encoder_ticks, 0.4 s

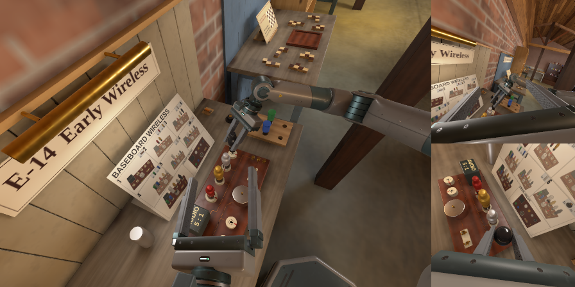R joints 52 41 -48 87 -101 77 -37, 699 -223 123, 18 48 -86, 94 -35 0, 43. L joints 47 49 -47 142 39 -36 -121, 533 34 416, 54 -84 -7, -76 -52 40, 128. Torso joints 829. Base. Camera 405 170 800, 41 -43 -81, -78 -62 -7
2644,2514,1500,3039,902,2923,1626,43,2587,2608,1513,3661,2495,1634,672,128,829,0,0,2048

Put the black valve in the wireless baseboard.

2633,2511,1497,3029,897,2910,1615,33,2587,2608,1513,3661,2495,1634,672,128,829,0,0,2048
